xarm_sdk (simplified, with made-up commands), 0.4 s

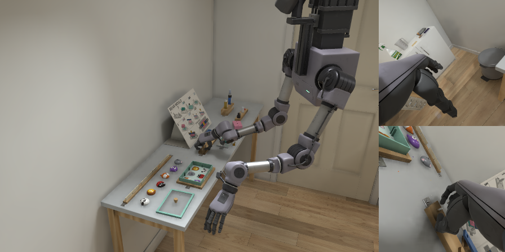R 530 -336 21, 15 -30 -94, 98 -10 18, 12, tips 15 27 109, 23 65 109, 5 44 74, -11 40 66, -27 37 59. L 590 425 118, 2 0 -100, -74 -67 -1, 96, tips 15 12 123, 26 -105 124, 5 -106 125, -16 -106 122, -40 -102 103. Base. Camera 812 1446 1048, -10 -90 -43, -99 12 -2
right.set_servo_cartesian([530.3, -336.2, 21.0, 169.0, 16.2, 81.3])
right.set_gripper_position(109)
right.move_thumb(15.4, 26.8, 108.6)
right.move_index(22.5, 64.7, 109.4)
right.move_middle(5.0, 43.5, 74.0)
right.move_ring(-11.3, 40.2, 65.8)
right.move_little(-27.0, 37.4, 59.3)
left.set_servo_cartesian([590.4, 424.8, 117.5, -179.4, -0.7, -48.0])
left.set_gripper_position(850)
left.move_thumb(15.0, 12.0, 123.1)
left.move_index(25.9, -105.4, 124.4)
left.move_middle(5.0, -106.2, 125.3)
left.move_ring(-16.1, -106.3, 121.7)
left.move_little(-39.7, -102.0, 103.2)
base.move(0.0, 0.0, 0.0)

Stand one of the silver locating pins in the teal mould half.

right.set_servo_cartesian([530.3, -336.2, 18.4, 169.0, 16.2, 81.4])
right.set_gripper_position(87)
right.move_thumb(15.9, 27.8, 107.1)
right.move_index(22.3, 61.9, 109.3)
right.move_middle(5.0, 43.5, 74.5)
right.move_ring(-11.3, 40.2, 66.3)
right.move_little(-27.0, 37.4, 59.4)
left.set_servo_cartesian([590.4, 424.9, 117.5, -179.4, -0.7, -48.0])
base.move(0.0, 0.1, 0.0)
